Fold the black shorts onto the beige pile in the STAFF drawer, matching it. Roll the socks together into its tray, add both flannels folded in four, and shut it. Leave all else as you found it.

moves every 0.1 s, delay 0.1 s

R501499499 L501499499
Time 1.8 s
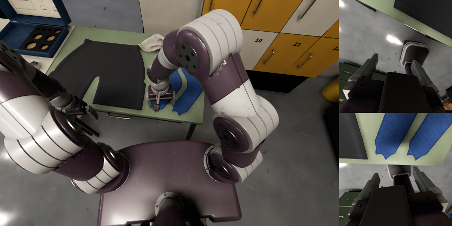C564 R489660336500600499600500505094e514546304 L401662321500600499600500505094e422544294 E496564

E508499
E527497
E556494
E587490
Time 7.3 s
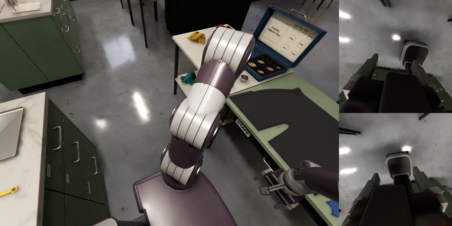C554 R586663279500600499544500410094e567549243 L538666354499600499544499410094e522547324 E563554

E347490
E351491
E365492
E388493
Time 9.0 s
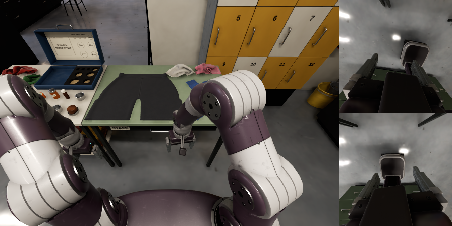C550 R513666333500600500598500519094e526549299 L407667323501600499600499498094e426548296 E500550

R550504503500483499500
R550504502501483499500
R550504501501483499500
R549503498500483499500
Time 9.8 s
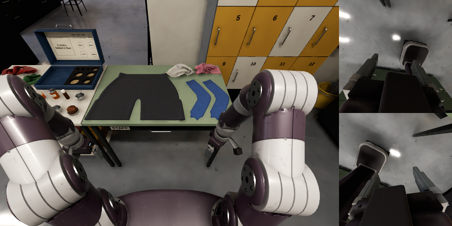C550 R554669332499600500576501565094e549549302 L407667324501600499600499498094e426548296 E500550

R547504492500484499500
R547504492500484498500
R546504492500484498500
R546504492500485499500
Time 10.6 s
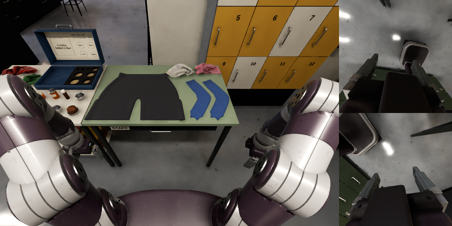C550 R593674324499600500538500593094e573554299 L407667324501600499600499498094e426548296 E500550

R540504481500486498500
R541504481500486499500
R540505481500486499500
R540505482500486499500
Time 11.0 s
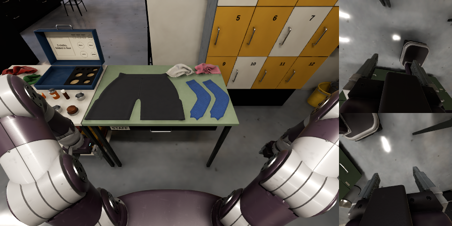C550 R610676316499600500517500599094e584558295 L407667324501600499600499498094e426548296 E500550

R538505483499487499500
R523503489499492499500
R508500496500497499500
hold
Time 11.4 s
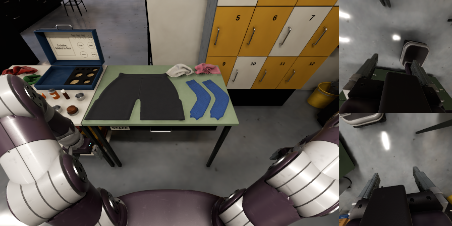C550 R622678311499600500502500600094e592562291 L406667324500600499600500498094e425548296 E500550

hold
hold
hold
R500499499
hold
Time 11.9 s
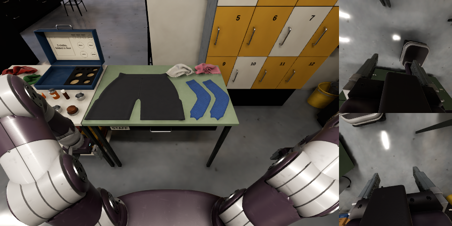C550 R623678311500600500501500600094e592562291 L407667324500600499600500498094e426548296 E500550

hold
R499499499 L500500501
L502504508502501501500
L505512520505503502500
L510521534508505503500
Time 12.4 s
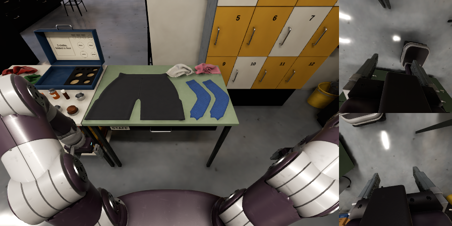C550 R623678311500600500502500600094e592562291 L407668327499600501600501497094e426549297 E500550

L517529547511508505500
L526536555514509506500
L536541559517510507500
R500499499 L545544559519511509500
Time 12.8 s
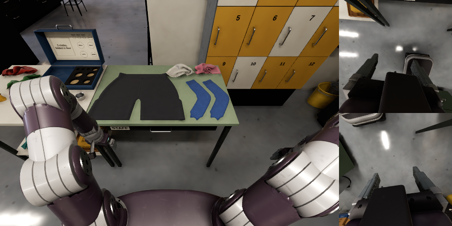C550 R623678311500600500502500600094e592561290 L417683347493598519598510486094e429559310 E500550

L555545555520512510500
L561545544521514512500e553557536
Re501500500 L563541531523519515500e558561527
Re502500500 L561534521523528521500e559563513
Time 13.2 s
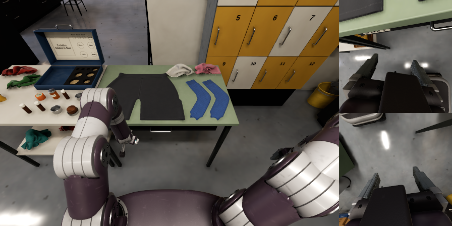C550 R623678311500600500502500600094e592561290 L441703368484586548590532472094e447581328 E500550

Re502500501 L557526510522534527500e557562500
Re502500501 L553518499521534529500e552559490
Re502500501 L548511489521531529500e546555482
Re502500501 L541505482520527528500e539550477
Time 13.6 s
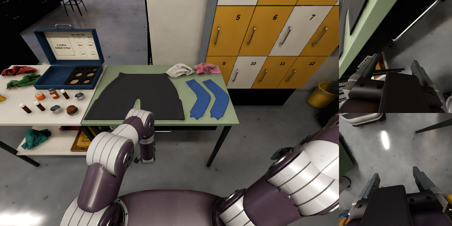C550 R623677311500600500502500600094e592560290 L465713371486559580550574454094e471607329 E500550

Re502500501 L534501479518522525500e531542475
L526498479516518520500
L518497481513514515500
L511498486508508510500
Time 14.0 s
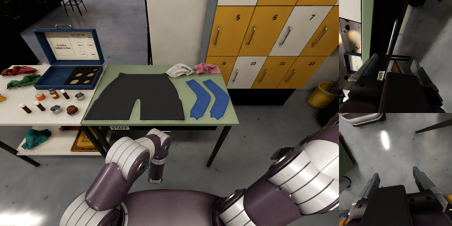C550 R622677311500600500502500600094e592560291 L478714363498533594507594467094e485625319 E500550

L505498493504504504500
hold
hold
L499500500500500500500
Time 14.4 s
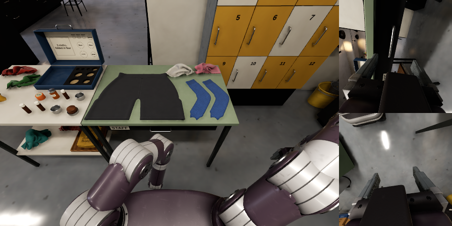C550 R622677311500600500502500600094e593560291 L480713360501528596500596472094e488630316 E500550

hold
L500499508501500500485
L502499525503500500500
L503500536505500500471
L503501539505500500500
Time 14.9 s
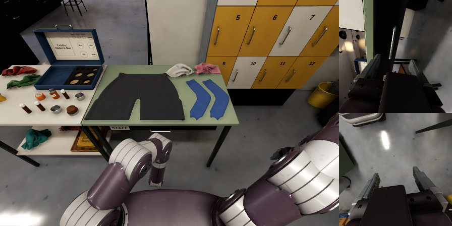C550 R622677311500600500502500600094e592560291 L481713366501526597500597474079e486630318 E500550

L504500539504500500485
L504500538504500500500
L502500528503500500500
L500499512
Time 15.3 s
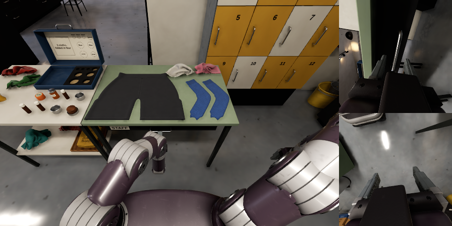C550 R623677311500600500502500600094e593560291 L483714383501518598499598482050e481635322 E500550

L500498502
hold
hold
hold
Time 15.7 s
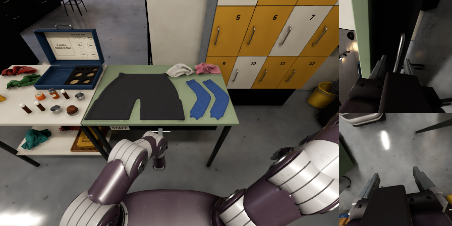C550 R623677311500600500502500600094e593560291 L484714387501518598499598482050e480635323 E500550

hold
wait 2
L499501504
L498502510
L498503512
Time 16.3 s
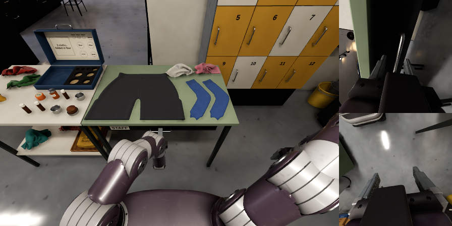C550 R622677311500600500502500600094e593560291 L483715388501518598499598482050e480636323 E500550

L500502513
L500503512
L499502511
L499501506
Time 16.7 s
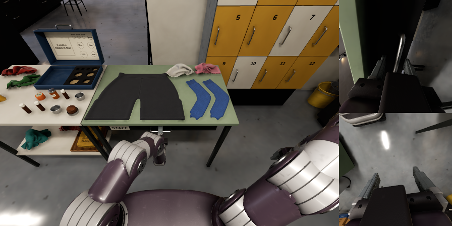C550 R623677311500600500502500600094e593560291 L484717394501517598499598483050e478638324 E500550

hold
hold
L499499499500500500460
L499499499500500500460
L499499499500500499460
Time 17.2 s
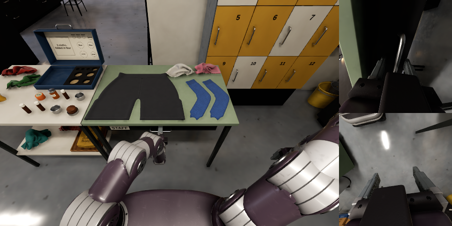C550 R623677311500600500502500600094e593560291 L483717395501518598499598482046e477639324 E500550

L500498500501500499484
hold
hold
L500497495
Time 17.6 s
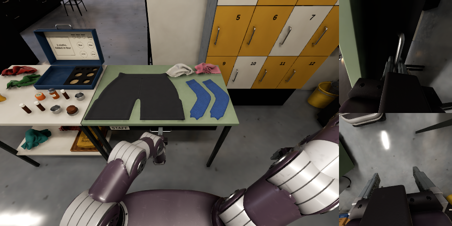C550 R623677311500600500502500600094e593560291 L484717395501517598499598483014e477639324 E500550

L500498491
L500498487
L500498484
L500499478497500500500
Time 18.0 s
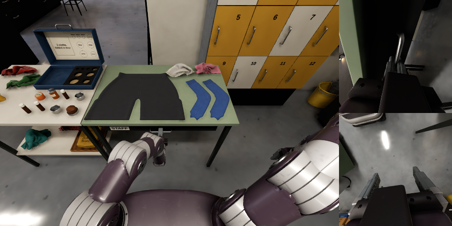C550 R623677310500600500502500600094e593560290 L484717392501517599499599483011e478639323 E500550

L500500476495500500500
L500500476495500499500
L500500476494500499500
L500501475494500499500
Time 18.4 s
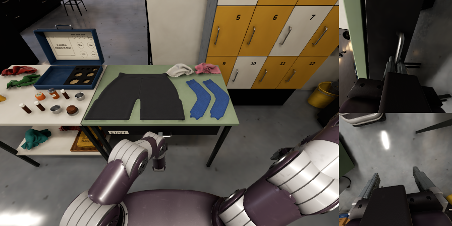C550 R623677310500600500502500600094e593560290 L483717383501522597499597478011e481635322 E500550

L500501475494501499500
L501501475494501499500
L501502476494500499500
L501502476493501499500
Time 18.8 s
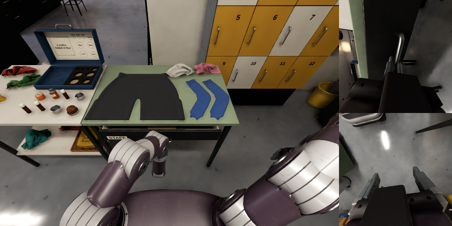C550 R623677311500600500502500600094e593560291 L483718373501530595499595470011e484631320 E500550

L501502475493501499500
L501503475494500499500
L501503475494501499500
L501503474493501499500
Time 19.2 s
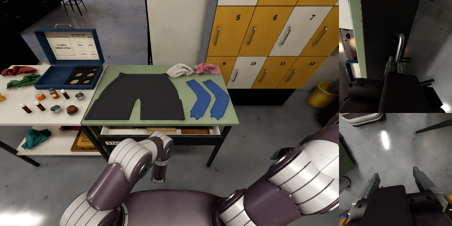C550 R623677311500600500502500600094e593560291 L483718363500538593499593462011e488627317 E500550

L501504474493501499500
L502504475493501499500
L502504475493501499500
L502505475493501499500
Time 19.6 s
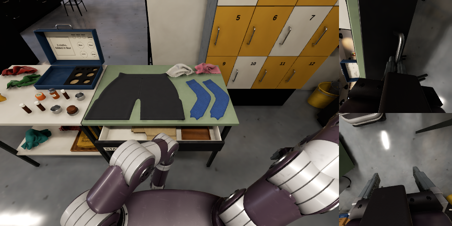C550 R623677311500600500502500600094e593560291 L483718353500545589499589455011e493624313 E500550

L502505476493501499500
L502504484494501499500
hold
hold
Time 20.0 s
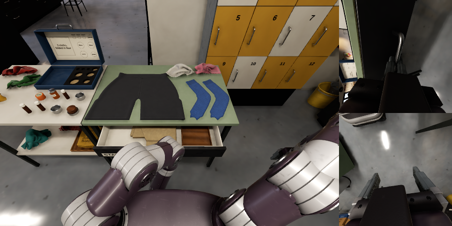C550 R623677311500600500502500600094e593560292 L482718345500552586499586448011e497622309 E500550

B499500500
B491500500
B476500500
B461500500
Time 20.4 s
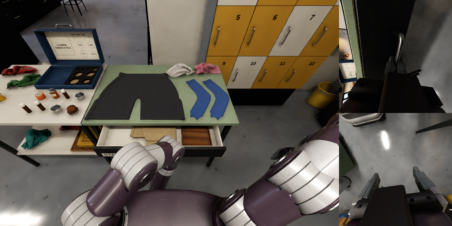C550 R623678310500600500502500600094e593560290 L483718344500552585499585448011e497622308 E500550

B453500500
B453500501
B460500501
B473500500
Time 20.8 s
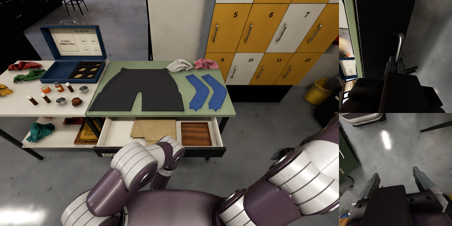C550 R623677311500600501502499600094e593560292 L483718345501552585499585448011e497622310 E500550

hold
hold
hold
hold
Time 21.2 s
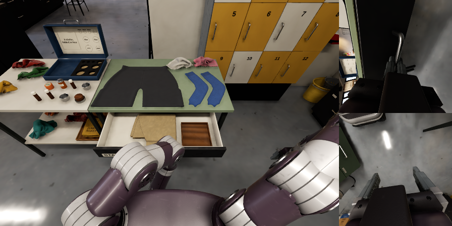C550 R623677312500600500502500600094e593560292 L483718345501552585499585448011e497622310 E500550

hold
hold
hold
hold
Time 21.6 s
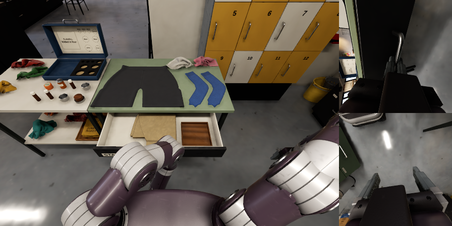C550 R623677311500600500502500600094e593560292 L483718345501553585499585447011e497622309 E500550

L499500496498500500500
L499500492496500500500
L499500489495500500500
L499501487494500499500
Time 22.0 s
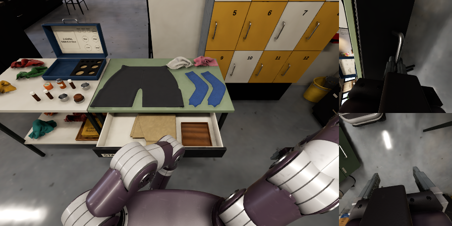C550 R623677311500600500502500600094e593560291 L482718343500555584499584445011e497621308 E500550

L499501487494500499500
L499501489495501499500
L499500493
L499500496498500499500
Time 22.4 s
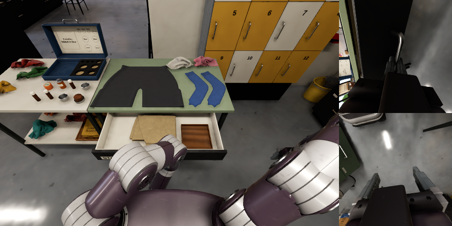C550 R622677311500600500502500600094e592560291 L482719339501560580499580440011e498618307 E500550

L499500498
hold
L499500498
L499500494497500499500
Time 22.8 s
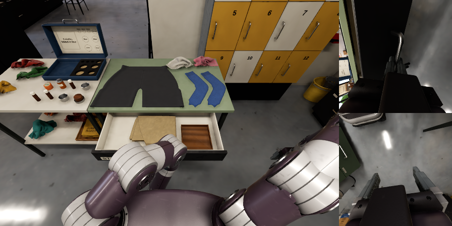C550 R622677311500600500502500600094e592560291 L482719338501561579499579439011e498618307 E500550

L499501490495500499500
L499501488494500499500
L499502488493500499500
L499502489493500499500
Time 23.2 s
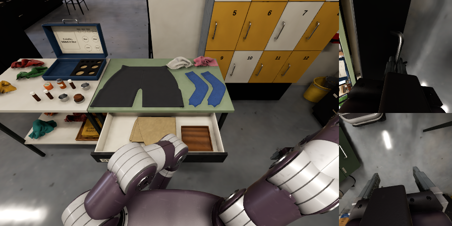C550 R622677311500600500502500600094e592560291 L482719335501567575498575434011e499616307 E500550

L499502490493500499500
L499502493
hold
hold
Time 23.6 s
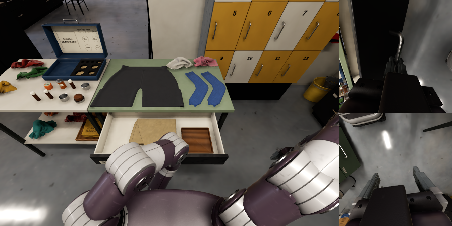C550 R622677311500600500502500600094e592560291 L482719332501571570498570429011e499613307 E500550

hold
L499502494496500500500
L499502490494500500500
L499503489493500500500
L499503489493500499500
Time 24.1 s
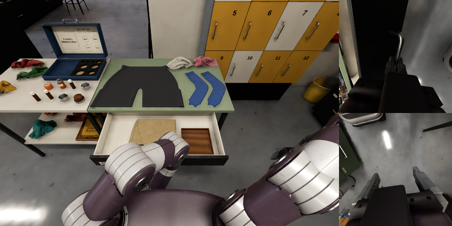C550 R622677311500600500502500600094e592560291 L482719330501574567498567426011e499611306 E500550

L499503488493500499500
L499503489493500500500
L499503493
hold
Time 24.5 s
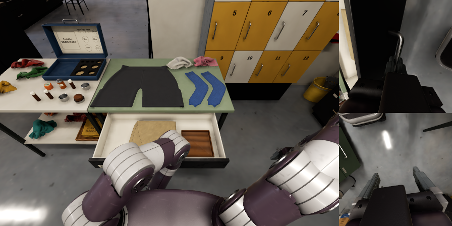C550 R622677311500600500502500600094e592560291 L482719325501580560499560420011e500608306 E500550

hold
L499502504500500500500
L499501510502500500500
L499500514505500500500
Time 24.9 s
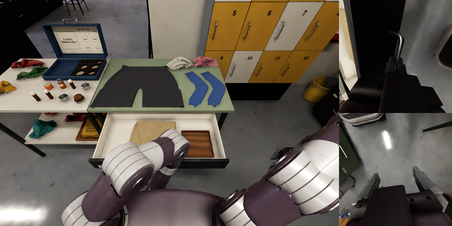C550 R622677311500600500502500600094e592560292 L482719326501580560498560420011e499608307 E500550

L499499515506500500500
L499499521506500500500
L499499527508500500500
L499498529508500500500
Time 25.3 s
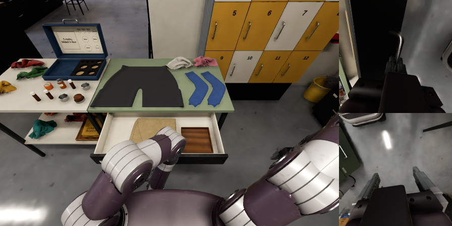C550 R622677311500600500502500600094e592560291 L482719334501575566498566425011e496609310 E500550

L499498529508500500500
L499498530508499500500
L499498529508499500500
L499497529508500500500
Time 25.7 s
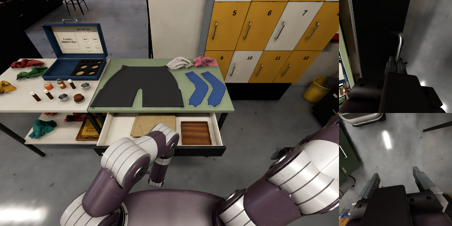C550 R622677311500600500502500600094e592560291 L482719347501568574498574433011e492612315 E500550

L499497528508500500500
L498497528508500500500
L498496528508500500500
L498496527508499500500
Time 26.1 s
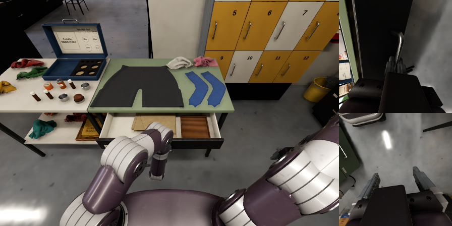C550 R622677311500600500502500600094e592560291 L482719359501559581499581441011e487615319 E500550

L498496527509499500500
L498496528509500500500
L498496527507500500500
L498496520505499500500
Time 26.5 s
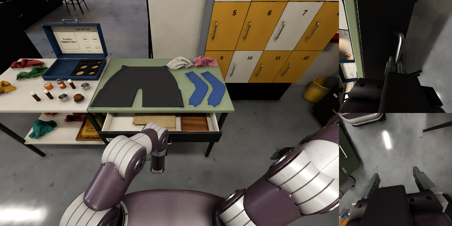C550 R622677311500600500502500600094e592560291 L483718372502550587499587450011e483620323 E500550

L498496513
L498497510
L498497510
L498497506
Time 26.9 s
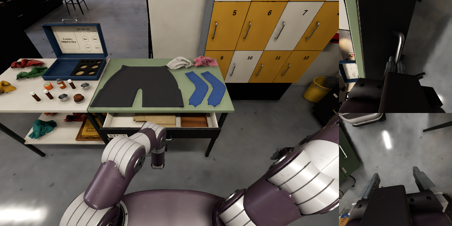C550 R622677311500600500502500600094e592560291 L483718378501547588499588453011e481621324 E500550

hold
hold
hold
L498497500500500499510
L498497500500500499509
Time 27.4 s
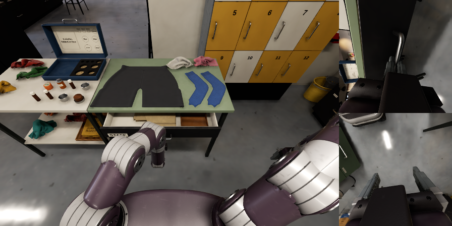C550 R622677311500600500502500600094e592560291 L483718379501547588499588453011e481622325 E500550

L499498499500500500500
L500499499
L500499499500500500520
hold
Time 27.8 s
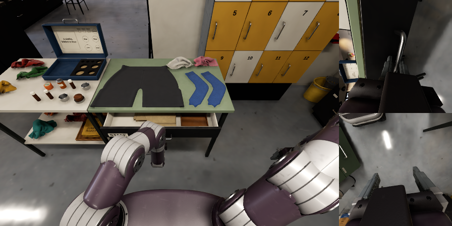C550 R623677311500600500502500600094e593560291 L483718379501547588499588453020e481621325 E500550

hold
hold
L499497494
L497492486
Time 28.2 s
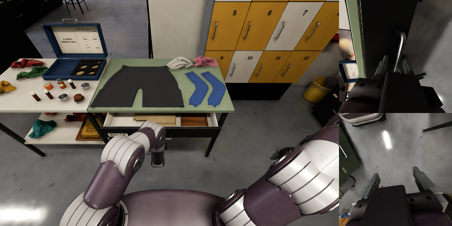C550 R623677311500600500502500600094e593560291 L483718379501547588499588453040e481621325 E500550

L496489480
L496489479
L496489479
L495489479
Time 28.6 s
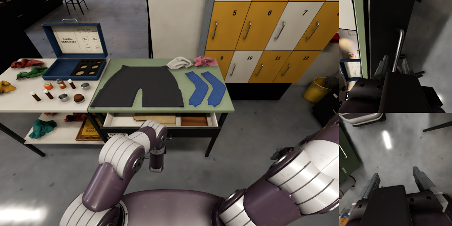C550 R623677311500600500502500600094e593560291 L481713371502548588499588452040e482617323 E500550

L489484483500498500500
L479473491499495499500
L471466497499493498500
L468464498499492498500
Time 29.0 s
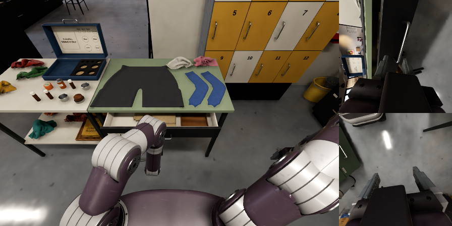C550 R622678311500600500502500600094e592560291 L475704365498549587502587451040e481609322 E500550

L468463498498492498500
L469463498498492499500
L469463498498492499500
L468463498498492498500
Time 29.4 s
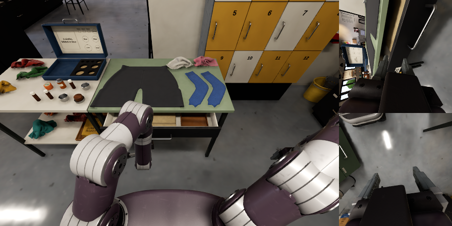C550 R623677311500600500502500600094e593560291 L462688364489552585510586449040e472591323 E500550

L475472499499493499500
L488487499
hold
hold
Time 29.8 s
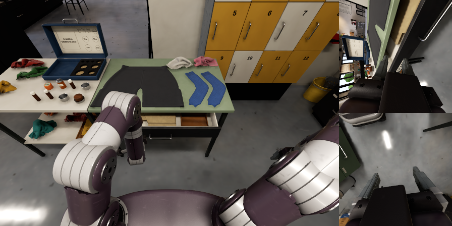C550 R623677311500600500502500600094e593560291 L454679364484553583515585449040e465579320 E500550

L499499500
hold
hold
hold
L499498500
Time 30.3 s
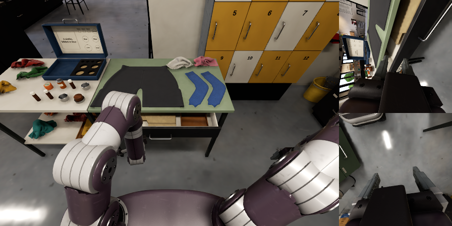C550 R623677311500600500502500600094e593560291 L454679364484553583515585449040e465579320 E500550

hold
L498499499
hold
hold
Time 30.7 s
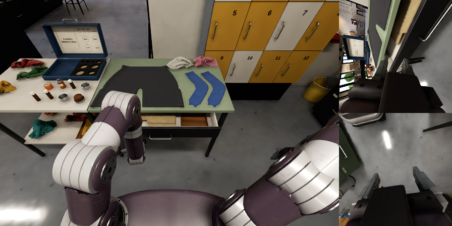C550 R623677311500600500502500600094e593560291 L454678365484553583515585449040e464578320 E500550

L499500499499499498500
L498501499497498495500
L496502499493496492500
L495503497490493488500
